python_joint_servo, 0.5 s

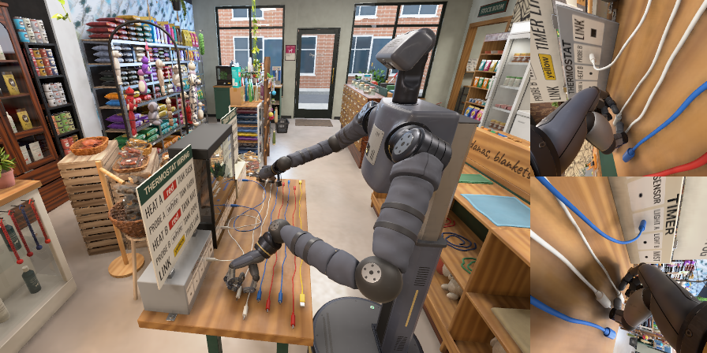R joints 23 52 -46 97 0 -72 36, 530 -439 881, -3 -62 -78, 100 -5 1, 7, tips 18 31 106, 18 63 108, 7 44 74, -10 40 65, -22 39 59. L joints 28 45 -55 102 -4 -80 37, 529 337 881, 4 62 -78, -100 6 0, 8, tips 17 -31 106, 18 -63 107, 6 -43 74, -10 -40 66, -22 -39 59. Torso joints 800. Base. Camera 388 901 1526, 10 -91 -41, -99 -11 0
right.servo_j([0.403, 0.904, -0.798, 1.693, 0.004, -1.261, 0.637])
right.gripper.move(0.007)
right.move_thumb(0.018, 0.031, 0.106)
right.move_index(0.018, 0.063, 0.108)
right.move_middle(0.007, 0.044, 0.074)
right.move_ring(-0.010, 0.040, 0.065)
right.move_little(-0.022, 0.039, 0.059)
left.servo_j([0.484, 0.778, -0.959, 1.783, -0.072, -1.402, 0.647])
left.gripper.move(0.008)
left.move_thumb(0.017, -0.031, 0.106)
left.move_index(0.018, -0.063, 0.107)
left.move_middle(0.006, -0.043, 0.074)
left.move_ring(-0.010, -0.040, 0.066)
left.move_little(-0.022, -0.039, 0.059)
torso.move(0.800)
base.move(0.000, 0.000, 0.000)

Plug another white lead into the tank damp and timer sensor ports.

right.servo_j([0.403, 0.902, -0.800, 1.689, 0.004, -1.259, 0.636])
right.gripper.move(0.001)
right.move_thumb(0.017, 0.035, 0.106)
right.move_index(0.018, 0.058, 0.108)
right.move_middle(0.007, 0.043, 0.074)
right.move_ring(-0.010, 0.040, 0.066)
right.move_little(-0.021, 0.039, 0.059)
left.servo_j([0.483, 0.774, -0.960, 1.775, -0.071, -1.397, 0.647])
left.gripper.move(0.001)
left.move_thumb(0.017, -0.035, 0.107)
left.move_index(0.018, -0.058, 0.108)
left.move_little(-0.021, -0.039, 0.058)
